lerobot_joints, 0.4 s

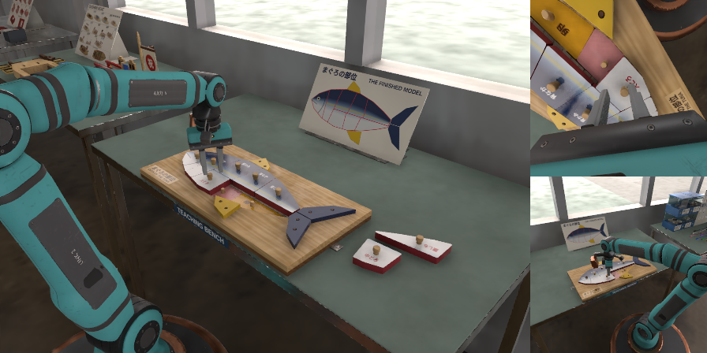R joints -3 -20 126 0 73 -47, 441 18 79, 0 0 -100, -76 65 0, 32. Base. Camera -371 -709 663, 72 49 -49, 55 -83 -3
{"j1.pos": -2.6, "j2.pos": -20.0, "j3.pos": 126.4, "j4.pos": 0.2, "j5.pos": 73.4, "j6.pos": -46.6, "grip.pos": 29, "forward.pos": 0.0, "left.pos": 0.0, "turn_left.pos": 0.0}

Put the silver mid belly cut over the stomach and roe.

{"j1.pos": 14.9, "j2.pos": -19.7, "j3.pos": 125.2, "j4.pos": 0.3, "j5.pos": 74.4, "j6.pos": -64.6, "grip.pos": 29, "forward.pos": 0.2, "left.pos": -0.1, "turn_left.pos": 0.0}
